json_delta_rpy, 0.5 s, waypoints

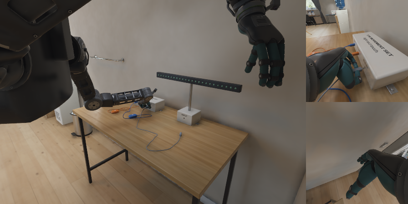R 619 -144 448, 8 6 -99, -13 -99 -7, 96, tips 15 -12 123, 21 106 124, 4 106 125, -13 107 122. L 395 695 29, 37 32 -87, 66 -75 1, 1, tips 18 -34 106, 20 -55 109, 6 -45 62, -10 -43 55. Base. Camera 311 -525 523, 10 94 -34, 99 -10 0

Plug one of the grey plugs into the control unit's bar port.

{"right": {"position": {"x": 0.1, "y": 0.1, "z": 0.0}}, "left": {"position": {"x": 6.8, "y": 6.6, "z": 0.4}, "rotation": {"roll": 0.1, "pitch": -0.1, "yaw": 0.4}, "grip": 0.00, "thumb": {"thumb_x": 0.7, "thumb_y": -4.5, "thumb_z": -2.6}, "index": {"index_x": 1.0, "index_y": 10.4, "index_z": -7.5}, "middle": {"middle_x": 0.0, "middle_y": -0.3, "middle_z": 0.0}, "ring": {"ring_x": 0.0, "ring_y": 0.8, "ring_z": 0.6}}, "base": {"forward": -0.2, "left": -0.3, "turn_left": 0.0}}
